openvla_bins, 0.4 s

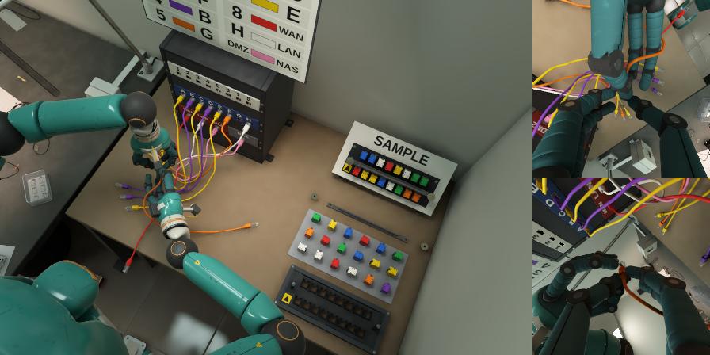R -273 -15 1105, -36 -80 49, -50 60 62, 10, tips 0 -5 145, 12 13 144, -12 32 146. L -273 -38 1111, -5 43 90, -95 26 -18, 15, tips 0 17 146, 12 -15 147, -12 -15 147. Base. Camera 1171, 3 -43 -90

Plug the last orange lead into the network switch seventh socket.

128 128 128 128 128 128 0 128 128 128 128 128 128 128 128 128 128 128 128 128 128 128 62 128 131 128 128 125 128 128 125 128 128 128 128
